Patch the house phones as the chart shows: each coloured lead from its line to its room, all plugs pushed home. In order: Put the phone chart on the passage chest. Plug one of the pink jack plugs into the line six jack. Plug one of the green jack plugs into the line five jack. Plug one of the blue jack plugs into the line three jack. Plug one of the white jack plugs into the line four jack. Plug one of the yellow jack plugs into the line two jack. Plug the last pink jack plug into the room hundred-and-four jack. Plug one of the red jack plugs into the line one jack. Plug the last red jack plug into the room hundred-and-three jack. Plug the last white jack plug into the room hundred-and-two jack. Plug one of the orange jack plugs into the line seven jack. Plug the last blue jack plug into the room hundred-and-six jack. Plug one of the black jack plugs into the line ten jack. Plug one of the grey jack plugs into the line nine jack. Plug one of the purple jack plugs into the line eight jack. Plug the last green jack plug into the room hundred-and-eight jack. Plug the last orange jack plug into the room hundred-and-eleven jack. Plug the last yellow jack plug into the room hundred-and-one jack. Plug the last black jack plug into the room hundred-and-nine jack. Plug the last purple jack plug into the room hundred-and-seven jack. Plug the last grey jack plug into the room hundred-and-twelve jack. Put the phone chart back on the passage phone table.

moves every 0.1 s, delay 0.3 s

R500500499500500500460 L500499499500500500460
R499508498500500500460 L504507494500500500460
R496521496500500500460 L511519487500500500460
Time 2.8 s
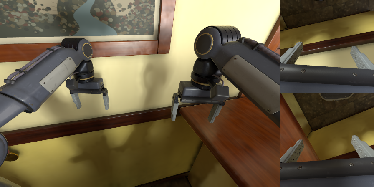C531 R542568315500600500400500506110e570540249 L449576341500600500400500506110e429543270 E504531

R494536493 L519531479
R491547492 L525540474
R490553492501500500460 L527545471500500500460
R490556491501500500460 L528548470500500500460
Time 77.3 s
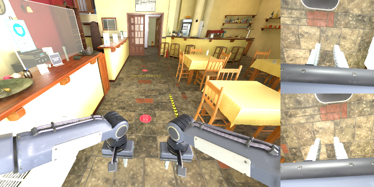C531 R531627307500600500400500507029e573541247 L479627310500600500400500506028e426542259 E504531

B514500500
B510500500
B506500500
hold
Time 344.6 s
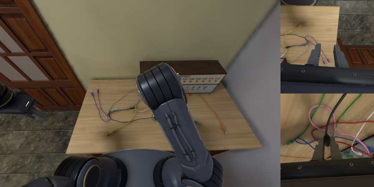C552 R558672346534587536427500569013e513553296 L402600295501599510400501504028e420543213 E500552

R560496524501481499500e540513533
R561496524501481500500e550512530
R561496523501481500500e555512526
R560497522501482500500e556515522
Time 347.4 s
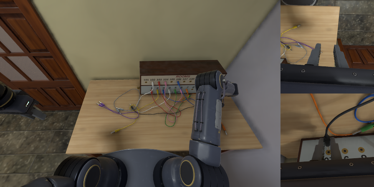C552 R630678382498587550400500497013e571585327 L402600295501599510400501504028e420543212 E500552

R500498506
R500499505
R500500504
R499500504
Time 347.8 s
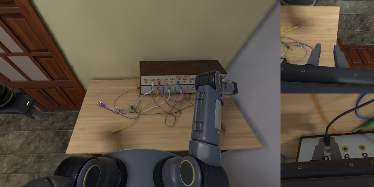C552 R630677385498587550400500497013e571586327 L402600295501599510400501504028e420543212 E500552

R499499504
hold
hold
hold
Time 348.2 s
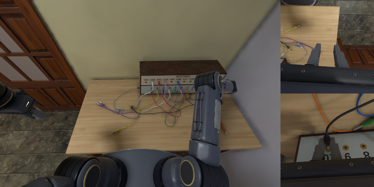C552 R630677387498587550400500497013e571587327 L402600295501599510400501504028e420543212 E500552

R500499503
R500499508
R500499510
R499499511
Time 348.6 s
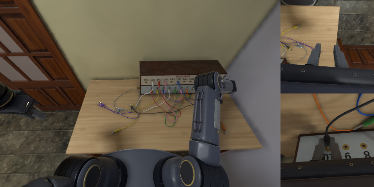C552 R630677388498587550400500497013e571588328 L402600295501599510400500504028e420543212 E500552

R499499512
R499498512
R500498514
R500497516
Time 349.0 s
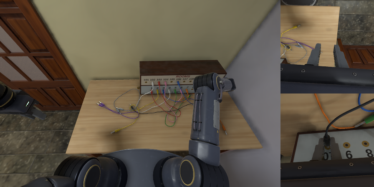C552 R630677391498587549400500497013e571590328 L402600295501599510400501504028e420543213 E500552

R500498512
R500497510
hold
hold
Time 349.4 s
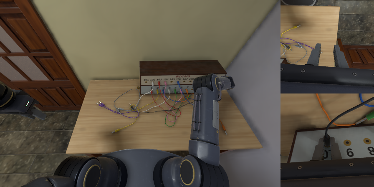C552 R630677394498588548400499496013e572592329 L402600295501599510400501504028e420543213 E500552

hold
hold
R500498507
R500499504
R500499502
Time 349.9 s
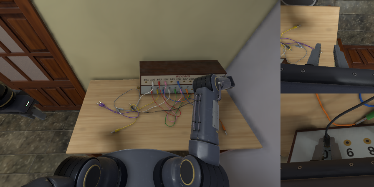C552 R630677394497588548400499497013e572593329 L402600295501599511400501504028e420543213 E500552

R500499501502500500516
R500499501
hold
hold
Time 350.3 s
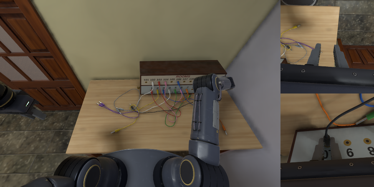C552 R630677394498587549400499497013e571592329 L402600295501599510400501504028e420543213 E500552

hold
hold
hold
hold
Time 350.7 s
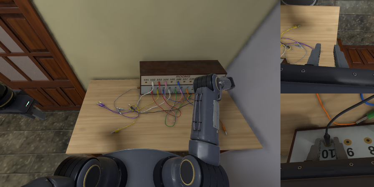C552 R630677394498587550400499497029e572592328 L402600295501599510400501504028e420543212 E500552

hold
hold
R500499498
hold
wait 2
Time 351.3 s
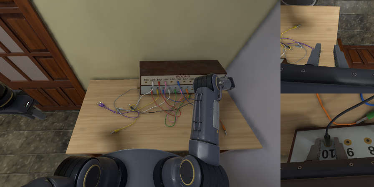C552 R630677394498587550400499497029e572591328 L402600295501599510400501504028e420543212 E500552

R499489492
R498479485
R492474479500500499500
R484478474498501499500
R469485469496501500500
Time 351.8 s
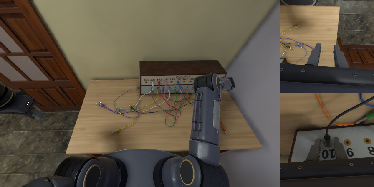C552 R630676393498587550400499497029e571590328 L402600295501599510400500504028e419543212 E500552

R457493466494500500500
R450498465493500500500e457474491
R448500464493500500500e455478490
R448501464493500500500
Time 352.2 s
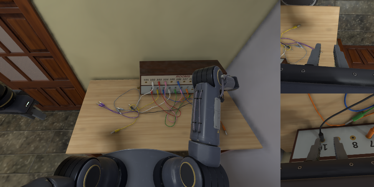C552 R624668383499588548400500498029e563577325 L402600295501599510400500504028e420543212 E500552

R446501463493500500500
R449501465493501500500
R448501464493501500500
R450501465493500500500
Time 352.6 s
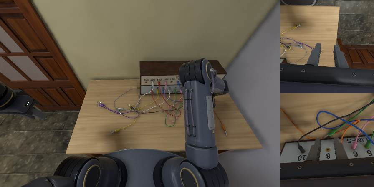C552 R603667368499592540400500498029e546567320 L402600295501599510400500504028e420543212 E500552

R452500467494500500500
R462500473495500500500e467494481
R473501480496500500500
R487501490
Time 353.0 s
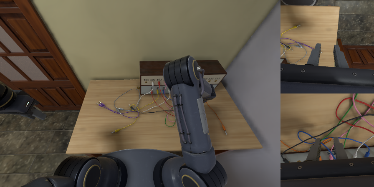C552 R579668352500595530400500498029e526558309 L402600295501599510400500504028e420543213 E500552

R496500496
hold
hold
hold
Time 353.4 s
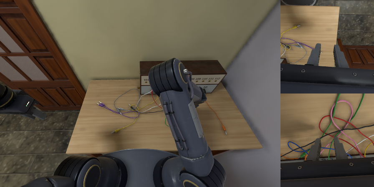C552 R570668346500596526400500499029e520557305 L402600295501599510400501504028e420543213 E500552

hold
R501500500
hold
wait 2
R500512506
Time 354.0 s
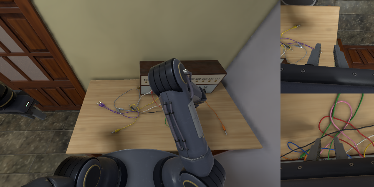C552 R570668346500597526400500499029e519557305 L402600295501599510400501504028e420543213 E500552

R499526512
R499536515
R499537514
R499531509e504525519
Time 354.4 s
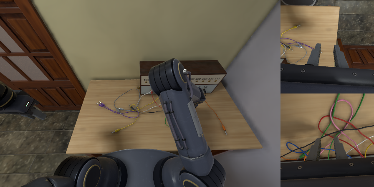C552 R569671348500597526400500499029e520558307 L402600295501599510400501504028e420543213 E500552

R500526504
R500514500
hold
hold
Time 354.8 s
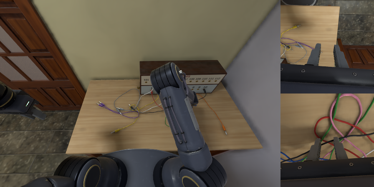C552 R569686353500597526400500499029e522569316 L402600295501599510400501504028e420543213 E500552

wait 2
R501501499
R500503499
R500505499
R501505499
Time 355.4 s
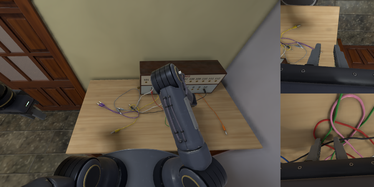C552 R569688353500597526400500499029e523572318 L402600295501599510400501504028e420543213 E500552

R501504499
R501504499
R500504499
R500503499
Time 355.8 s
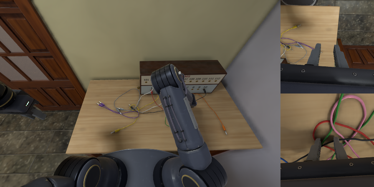C552 R569690353500597526400500498029e523573319 L402600295501599510400501504028e420543213 E500552

hold
hold
hold
hold
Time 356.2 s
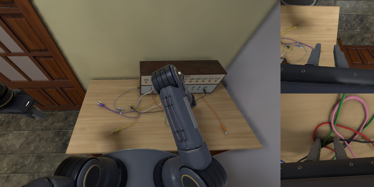C552 R569691353500597526400500499029e523574320 L402600295501599510400501504028e420543213 E500552

hold
R501501499500500500472
hold
hold
R500500499
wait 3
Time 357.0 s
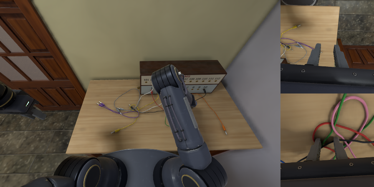C552 R569692353500596526400500499025e524574320 L402600295501599510400501504028e420543213 E500552

hold
R501500499
hold
hold
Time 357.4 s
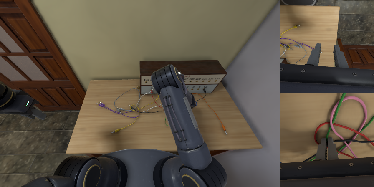C552 R569692353500597526400500499003e523574320 L402600295501599510400501504028e420543213 E500552

R506498488
R511497477e506496500
R515495469e509495500
R516495466e510495501
R517495465e512496501
R516495465e513497502
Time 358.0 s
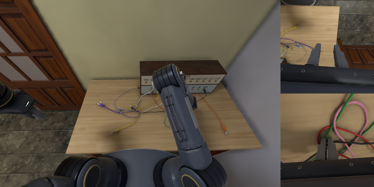C552 R571691348500596526400500499003e525573320 L402600295501599510400501504028e420543213 E500552

R517495465e514498503
R518495466e516500504
R519496468e520503505
R521497469e523504507
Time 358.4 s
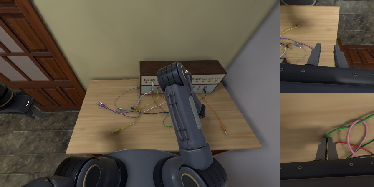C552 R578689333500596526400500499003e531571320 L402600295501599510400501504028e420543213 E500552

R525498470e528506508
R527499473e531508508
R528499474e533508507
R528500475e534509506
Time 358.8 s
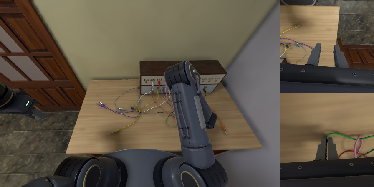C552 R585687322500596526400500499003e537572322 L402600295501599510400501504028e420543213 E500552

R529502476e536511504
R527503478e535512503
R523507481e531515503
R516510486e524516503
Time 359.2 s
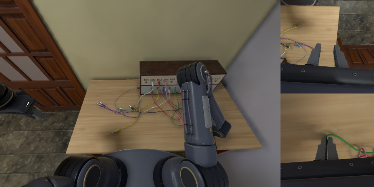C552 R596687311500597526400500498003e550575325 L402600295501599510400501504028e420543213 E500552

R509508492e514512502
hold
R500500499
hold
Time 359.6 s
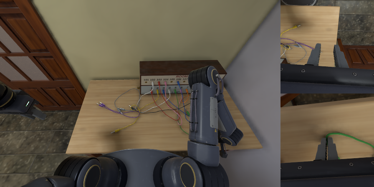C552 R605690304500597526400500498003e563581327 L402600295501599510400501504028e420543213 E500552

hold
hold
R500500499500500501522
hold
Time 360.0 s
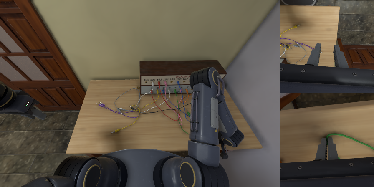C552 R606691303500597526400500499003e564582327 L402600295501599510400501504028e420543213 E500552

R500499499
hold
hold
hold
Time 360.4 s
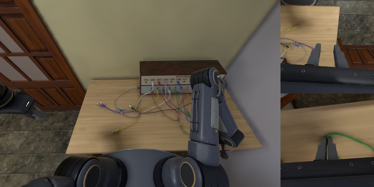C552 R606691303499597526400499498003e565582327 L402600295501599510400501504028e420543213 E500552

hold
hold
R500494499
R500483499
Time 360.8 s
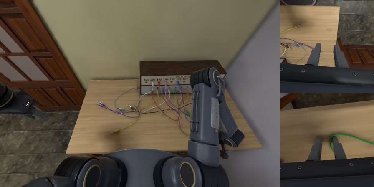C552 R606691303499597526400499499025e565582327 L402600295501599510400501504028e420543213 E500552

R500470499500500500503e487473490
R500461500e481467486
R500456500e477465483
R500454499e475466481
R501457499
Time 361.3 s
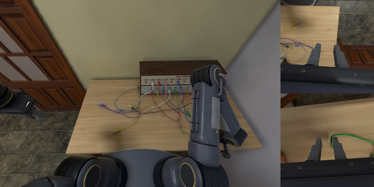C552 R606685303499597526400500499025e562576325 L402600295501599510400500504028e420543213 E500552

R501466499
R501478499
R500490499
hold
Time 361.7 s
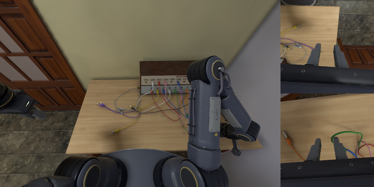C552 R606667303499597526400500499028e553562317 L402600295501599510400500504028e420543213 E500552

hold
hold
hold
hold
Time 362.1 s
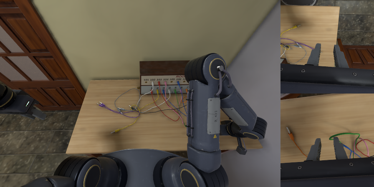C552 R606661303499597526400499499028e549559315 L402600295501599510400501504028e420543213 E500552

R488493505500498500500
R475485510501496500500
R459479516502493500500e443491484
R449476520502491500500
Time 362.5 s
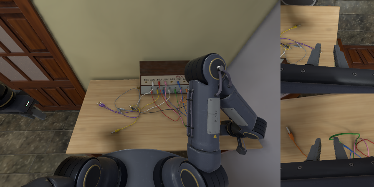C552 R606661303499597526400499499028e547558314 L402600295501599510400501504028e420543213 E500552

R442477523502488500500
R441480523503487500500
R440485524503484501500e440503460
R439488525504482502500e449505460
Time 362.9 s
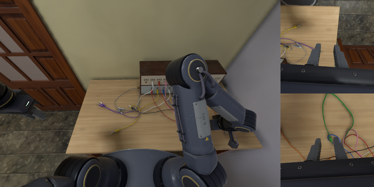C552 R588652310497596528401500488028e521555304 L402599295501599510400500504028e420543213 E500552

R438492525504480502500e459505460
R438495524504479503500e468504462
R437498524504478503500e475504466
R438499524504477503500e482504472
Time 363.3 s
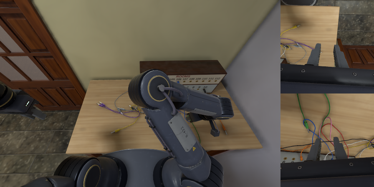C552 R567647319490595530405500468028e503557291 L402600295501599510400500504028e420543213 E500552

R438499524505477504500e486503477
R437499524504477504500e490503483
R438500524504477504500e492504490
R437501525503477505495e494506497
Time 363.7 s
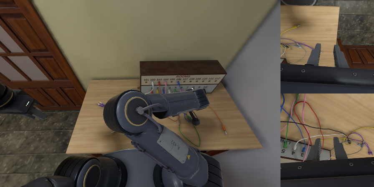C552 R541645329479593530419500441028e491559277 L402600295501599510400501504028e420543213 E500552

R438506524503479505500e494509502
R440512523502481504500e493513507
R441520522502484504500e490518511
R444527522502487504500e489523515
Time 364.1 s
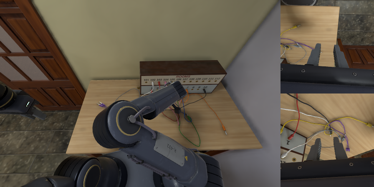C552 R514646339465590525442500419028e487561272 L402600295501599510400501504028e420543213 E500552

R447533521502490503500e489527517
R454535519501492502500e490528517
R464530515501495502500e492525514
R474523512501497502500
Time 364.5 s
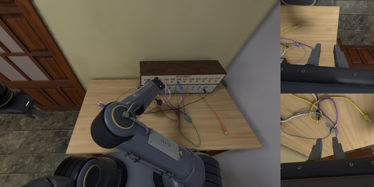C552 R486655349455588517465500406023e482571277 L402600295501599510400501504028e420543213 E500552

R486512507
hold
hold
hold
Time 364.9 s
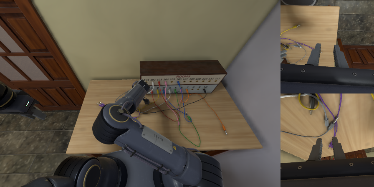C552 R473666354453587514471500404023e480578280 L402600295501599510400501504028e420543213 E500552

hold
hold
R502499500
hold
hold
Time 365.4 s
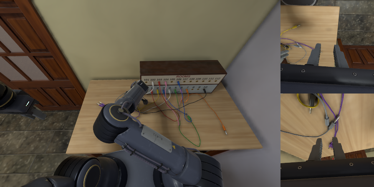C552 R472667355452587514471500404023e479579281 L402600295501599510400501504028e420543213 E500552

hold
R497510500499500497500
R492523501498500494500
R488535502497501491500
R488538503497502490500e488533501
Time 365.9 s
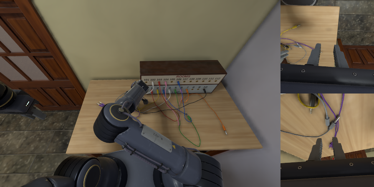C552 R472667355452587514471500404023e480579281 L402600295501599510400501504028e420543213 E500552

R491535502498502492500e490531501
R496527500499501496500e495522503
R499522499
R500519500
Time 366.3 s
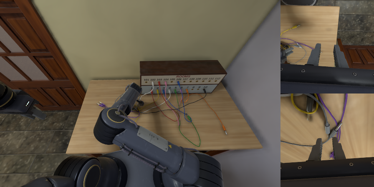C552 R467682357464593511470500405023e475592282 L402600295501599510400501504028e420543213 E500552

R501512500
hold
R500500498
hold
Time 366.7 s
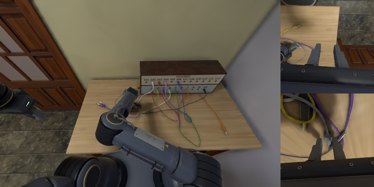C552 R466691357466593511469500405023e475597284 L402600295501599510400501504028e420543213 E500552

R500499499500500500497
hold
hold
hold
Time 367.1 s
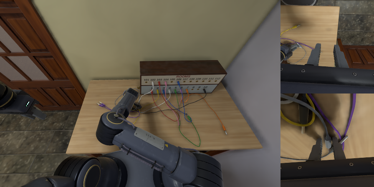C552 R466691357466593511469500405023e475597284 L402600295501599510400501504028e420543213 E500552

R501499499500500500497
hold
R501499500500500500497
hold
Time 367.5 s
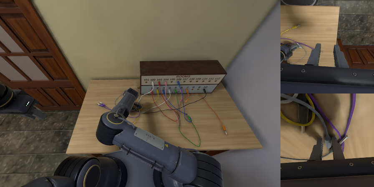C552 R466691357466593511469500405020e475597284 L402600295501599510400501504028e420543213 E500552

R501499499501500500497
hold
hold
hold
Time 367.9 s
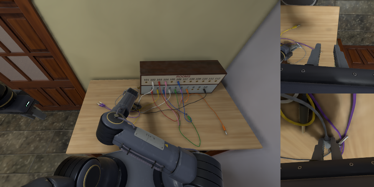C552 R466691357466593510469499405014e475597284 L402600295501599510400501504028e420543213 E500552

R501499500500500500493
R501499499500500500493
R501499499500500500494
hold
